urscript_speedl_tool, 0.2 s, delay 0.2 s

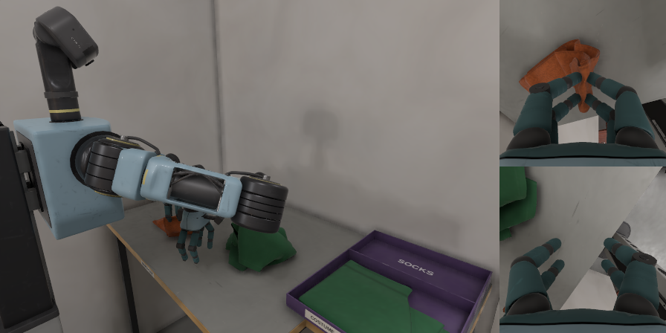R -163 458 738, 0 100 0, -36 0 -93, 59, tips 19 -38 131, 19 37 131, -19 37 131, -19 -37 131. L -299 479 1006, -2 99 16, 17 16 -97, 4, tips 19 11 129, 19 -8 129, -19 -10 129, -19 9 129. Base. Camera 574, -1 27 96, 100 3 0

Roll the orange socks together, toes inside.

speedl(in_tool([0.000, 0.000, 0.000, 0.00, 0.00, 0.00]), a=5) # right
rq_move(120) # right
set_thumb([0.000, 0.000, 0.000]) # right
set_index([0.000, 0.000, 0.000]) # right
set_middle([0.000, 0.000, 0.000]) # right
set_ring([0.000, 0.000, 0.000]) # right
speedl(in_tool([-0.001, 0.078, -0.018, 0.17, 0.05, 0.27]), a=5) # left
rq_move(255) # left
set_thumb([0.000, 0.000, 0.000]) # left
set_index([0.000, 0.000, 0.000]) # left
set_middle([0.000, 0.000, 0.000]) # left
set_ring([0.000, 0.000, 0.000]) # left
set_base([0.000, 0.000, 0.00])
